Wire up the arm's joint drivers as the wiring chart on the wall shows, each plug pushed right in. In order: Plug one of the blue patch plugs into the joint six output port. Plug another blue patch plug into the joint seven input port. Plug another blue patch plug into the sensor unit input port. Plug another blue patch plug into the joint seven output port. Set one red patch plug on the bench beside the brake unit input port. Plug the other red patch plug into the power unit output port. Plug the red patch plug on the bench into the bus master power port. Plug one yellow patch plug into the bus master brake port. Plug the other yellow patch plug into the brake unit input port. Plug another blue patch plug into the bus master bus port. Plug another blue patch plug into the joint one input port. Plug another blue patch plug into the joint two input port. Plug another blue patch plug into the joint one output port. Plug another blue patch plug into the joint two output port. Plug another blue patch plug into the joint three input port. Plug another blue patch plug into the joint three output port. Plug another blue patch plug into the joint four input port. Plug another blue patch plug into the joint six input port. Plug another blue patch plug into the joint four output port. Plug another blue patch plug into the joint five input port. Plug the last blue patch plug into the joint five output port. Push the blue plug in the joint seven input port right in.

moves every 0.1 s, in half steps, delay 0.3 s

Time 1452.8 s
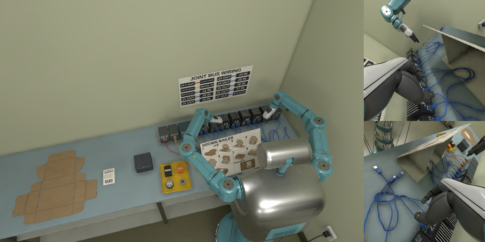C551 R646826507534593511412536469016t515525624i515569625m506543574e685772452 L549819489502600502405503468015t515474624i515432626m506456574e498776417

B502500505
B508501519
B515504536
B520506550
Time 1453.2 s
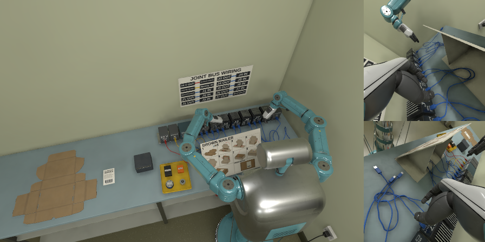C551 R646826507534593511412536469016t515525624i515569625m506543574e686772452 L549819489502600502405503468015t515474624i515432626m506456574e498776418

B523507557
B522506555
B518505546
B512503530
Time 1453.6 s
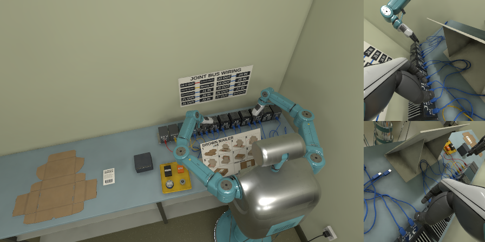C551 R624826517532594515416535458016t515525624i515569625m506543574e673772465 L529819488502600502410503456015t515474624i515432626m506456574e490776412

hold
hold
hold
hold
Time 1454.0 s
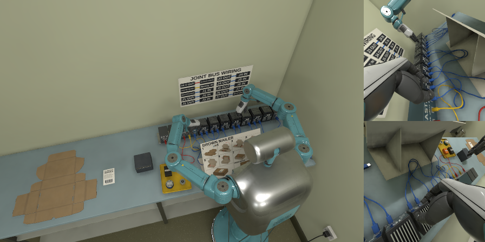C551 R600826525530593519422536448016t515525624i515569625m506543574e653772481 L510820484502600502416503446015t515474624i515432626m506456574e479776402

hold
hold
hold
R507506490500494503500
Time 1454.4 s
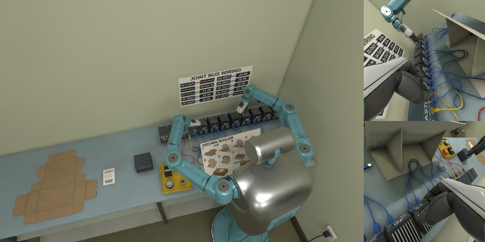C551 R602826525530593519422536449016t515525624i515569625m506543574e653772481 L512819484502600502416503446015t515474624i515432626m506456574e479776402

R514512480499484504500
R530520465499472509500
R540528450498462513500
R549538437496452517500
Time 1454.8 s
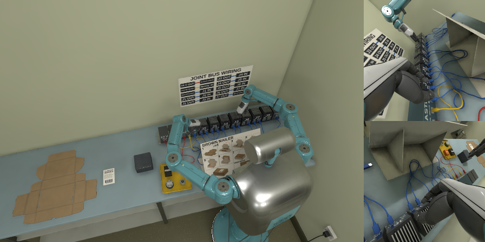C551 R603827523528594520423535446016t515525624i515569625m506543574e654773481 L511819484502600502416503446015t515474624i515432626m506456574e479776402

R555544429492444519500
R559546424489440519500e574522472
R560548425487440518500
R559548427487442515500
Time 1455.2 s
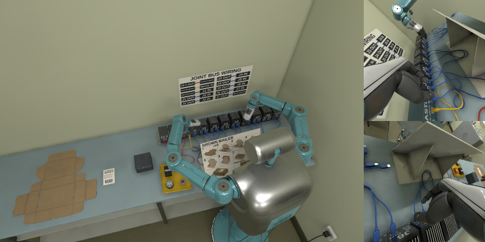C551 R611833512512596525441527424016t515525624i515569625m506543574e669777478 L512819484502600502416503446015t515474624i515432626m506456574e479776402

R558548426485442514500
R556546427484442513500
R551544428483444510500
R541538428485446507500
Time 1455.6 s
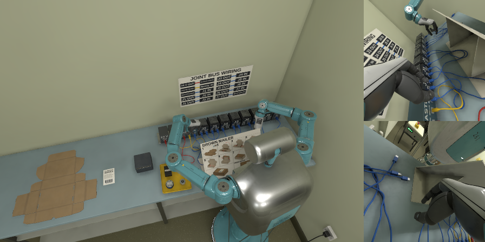C551 R623844496490598517477514404016t515525624i515569625m506543574e684782472 L512819484502600502416503446015t515474624i515432626m506456574e479776402

R531532431488450504500e511506491
R518522439492460501500
R507512449494468501500
R502508462497478500500
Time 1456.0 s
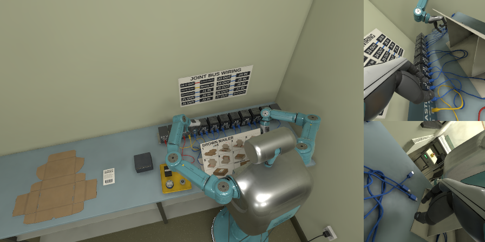C551 R633852479479598499517503401016t515525624i515569625m506543574e690786467 L512819484502600502416503446015t515474624i515432626m506456574e479776402

R500504476500486500500
R499502487
R499500494500498500500
R500500500
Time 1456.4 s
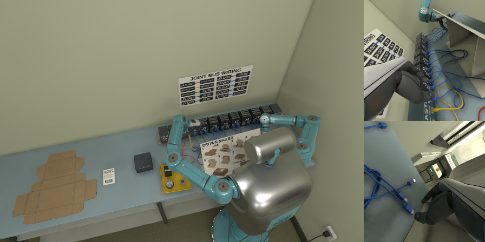C551 R634855469480598492537500407016t515525624i515569625m506543574e691787466 L512819484502600502416503446015t515474624i515432626m506456574e479776402

hold
hold
R500508500
R501520498500498500500
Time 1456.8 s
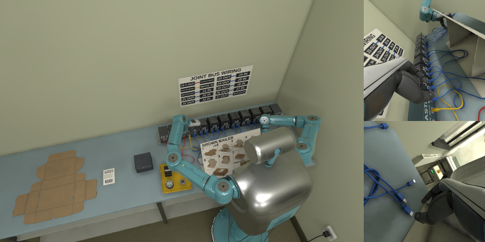C551 R634855468480598492539500408016t515525624i515569625m506543574e691787466 L512819484502600502416503446015t515474624i515432626m506456574e479776402

R504534498
R506542499498498499500
R503542500
R502536501500498500500
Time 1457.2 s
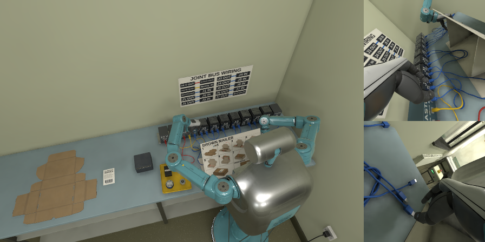C551 R635858468480598491540500408016t515525624i515569625m506543574e691788466 L512819484502600502416503446015t515474624i515432626m506456574e479776402

R503528500
R500522500
R500516500
R500510500
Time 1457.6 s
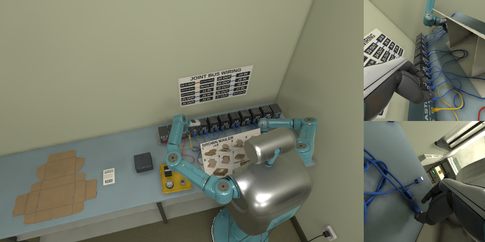C551 R635866468480598490541499409016t515525624i515569625m506543574e689792466 L512819484502600502416503446015t515474624i515432626m506456574e479776402

R500506500
R500502500
hold
hold
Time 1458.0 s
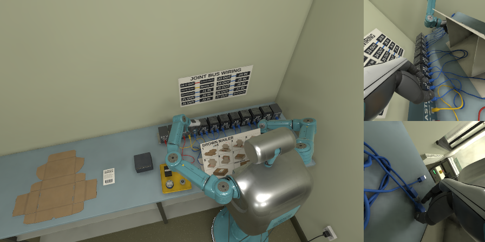C551 R635870468480598490541499409016t515525624i515569625m506543574e688793466 L512819484502600502416503446015t515474624i515432626m506456574e479776402

Rt501505500i500495500
hold
Rt500505500i500495500
Rt500504500i500495500
Rt500503500i500495500
Rt500504500i500495500
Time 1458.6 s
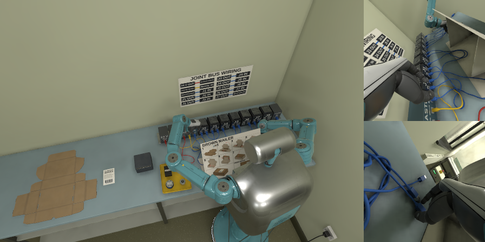C551 R635870468480598490541499409011t515528624i516566626m506543574e688793466 L512819484502600502416503446015t515474624i515432626m506456574e479776402

Rt500504500i501494500
Rt500503499i501496499
Rt501509497i502490496m500500498
Rt501516494i502484493m500500497
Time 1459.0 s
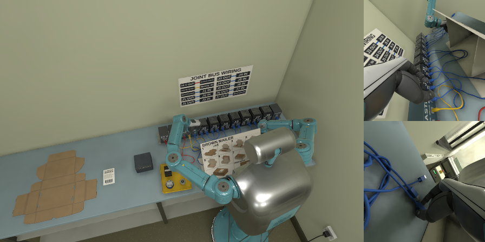C551 R635870468480598490541499409005t515532624i516561626m506543574e688793466 L512819484502600502416503446015t515474624i515432626m506456574e479776402

R500496500t502518494i503483493
R500492500t502518494m500500497
R500482503500502500500i503483494m500500497
R499474509500506500500m500500497
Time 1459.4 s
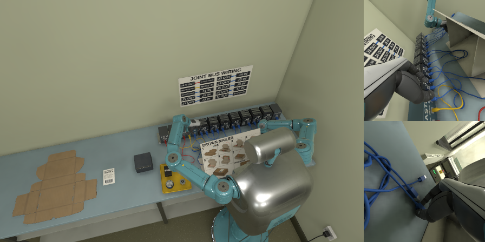C551 R635870468480598490541499409003t515533624i516559625m506543573e688793466 L512819484502600502416503446015t515474624i515432626m506456574e479776402

R495468524500514500500m500500497
R493466541500524500500e500480507
R489470564500538500500m500500497
R486476583500550500500
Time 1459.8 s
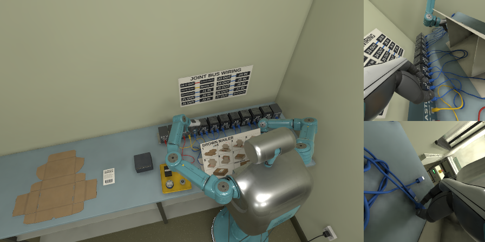C551 R635866469480598491539500408002t515534624i517559625m506543569e689792466 L512819484502600502416503446015t515474624i515432626m506456574e479776402

R481478592500558500500m500500497
R479480595500560500500
R475482588502562501500
R467482575502562501500m500501498
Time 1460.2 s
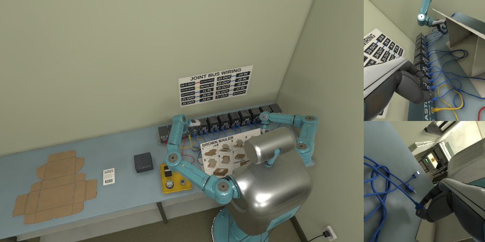C551 R633860482479598496514499401003t515533624i517559625m506544566e688789468 L512819484502600502416503446015t515474624i515432626m506456574e479776402

R461482558503562500500e490494507
R454484544503562500500e500488503
R451486534502562501500
R449490530500562500500
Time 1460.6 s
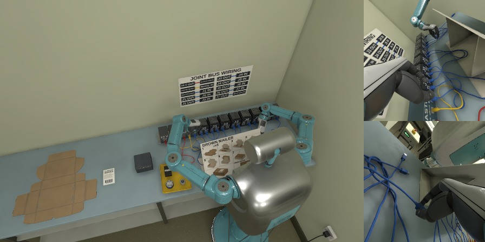C551 R627855501479598506468499405003t515533624i517559625m506544564e683789470 L512819484502600502416503446015t515474624i515432626m506456574e479776402

R452498527500562500500
R453508525502562501500
R458518524502558501500
R465526522502552501500
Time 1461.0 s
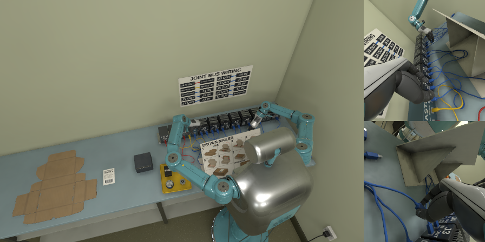C551 R617853510485598515429500429003t515533624i517559625m506545563e683788471 L512819484502600502416503446015t515474624i515432626m506456574e479776402

R474524516502540501500
R484518508502528501500t504518494e495500504
R492512504502516501500e499496502
hold
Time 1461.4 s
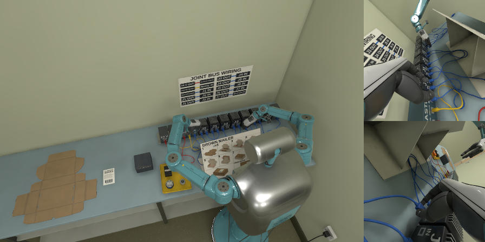C551 R609856516493598520406500466003t515533624i517559625m506545563e683789470 L512819484502600502416503446015t515474624i515432626m506456574e479776402

hold
R500500500500500500500
hold
hold
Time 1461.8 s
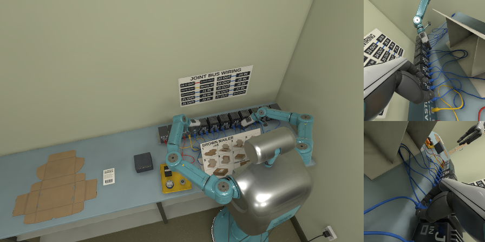C551 R606858517495598521402500479003t516533624i517559625m506545563e683789471 L512819484502600502416503446015t515474624i515432626m506456574e479776402

hold
hold
hold
hold
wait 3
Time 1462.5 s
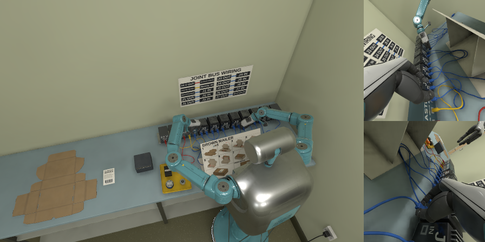C551 R606858517495598521402500479003t516533624i517559625m506545563e683789471 L512819484502600502416503446015t515474624i515432626m506456574e479776402

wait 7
R502500501
R508504506
R514508512502502501500
R522512521504502505500
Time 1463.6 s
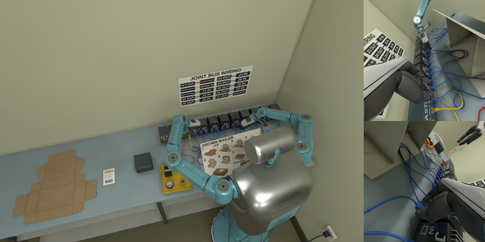C551 R606858517495598521402500479003t516534624i517559625m506545563e683789471 L512819484502600502416503446015t515474624i515432626m506456574e479776402

R527514524504502508500
R521512519
R511506513
hold
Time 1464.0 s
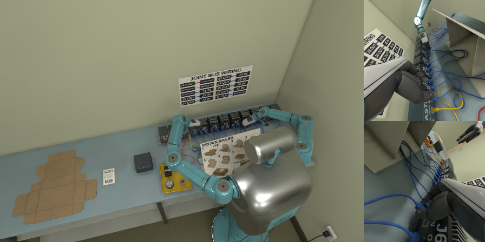C551 R610860520493597523402498480003t517534624i517559625m506545563e683790470 L512819484502600502416503446015t515474624i515432626m506456574e479776402

hold
hold
hold
R499500502
R499500502502500501500
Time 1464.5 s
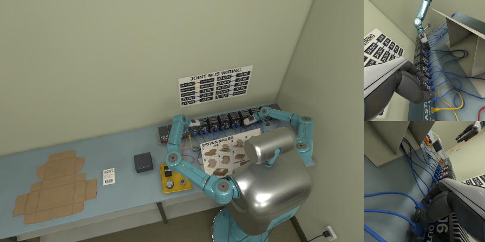C551 R612861522492597524402496480003t517534624i517559625m506545563e684792469 L512819484502600502416503446015t515474624i515432626m506456574e479776402

R499500504
R500502507500500503500
R497500508
R497500508
R497500510
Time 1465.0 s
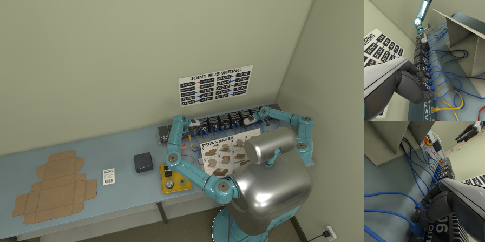C551 R612861523491597524402496480003t517534624i517559625m506545563e683792469 L512819484502600502416503446015t515474624i515432626m506456574e479776402

R497500510
R500500510
R502500511503502500500
hold
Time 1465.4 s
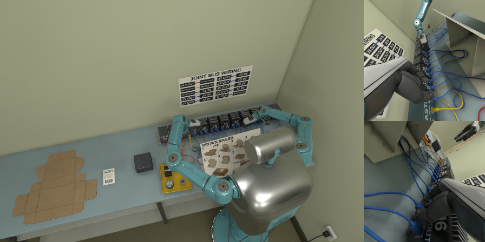C551 R611862525490597524402495480003t517534624i517559626m506545563e682793470 L512819484502600502416503446015t515474624i515432626m506456574e479776402

hold
hold
Rt501527488i504473487m500500501
Rt503538479i507463477
